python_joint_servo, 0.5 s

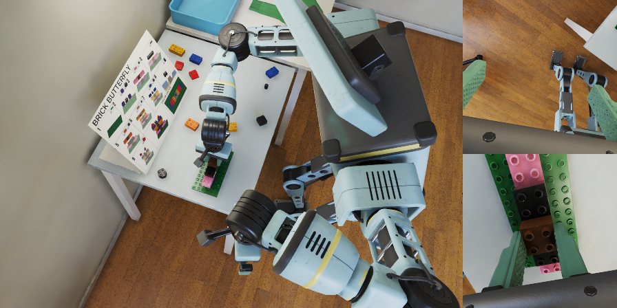R joints 102 16 -98 96 -103 80 13, 445 -20 823, 0 0 -100, 94 -34 0, 30. L joints 15 127 28 112 130 -90 34, 385 355 1176, 0 0 -100, 0 -100 0, 110. Torso joints 427. Base. Camera 458 552 2023, -6 -45 -89, -100 2 5
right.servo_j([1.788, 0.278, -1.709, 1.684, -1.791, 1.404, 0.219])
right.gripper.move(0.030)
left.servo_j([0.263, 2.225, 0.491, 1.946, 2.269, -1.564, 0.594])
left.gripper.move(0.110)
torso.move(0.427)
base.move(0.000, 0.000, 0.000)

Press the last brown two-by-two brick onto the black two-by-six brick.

right.servo_j([1.786, 0.278, -1.711, 1.686, -1.795, 1.403, 0.222])
right.gripper.move(0.049)
left.servo_j([0.266, 2.225, 0.491, 1.946, 2.270, -1.565, 0.594])
